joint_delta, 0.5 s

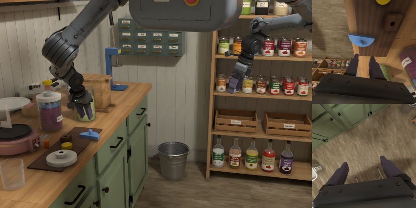R joints 65 24 -87 85 -66 -12 -125, 465 -30 242, -2 29 -96, 100 0 -2, 94. L joints -49 17 44 97 -49 -24 28, 129 558 116, 38 6 -92, -12 99 1, 33. Torso joints 771. Base. Camera -988 -455 657, 82 47 -31, 50 -87 -1

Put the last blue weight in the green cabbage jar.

R500500500500500500500500 L501454482479555530451500 B500500500
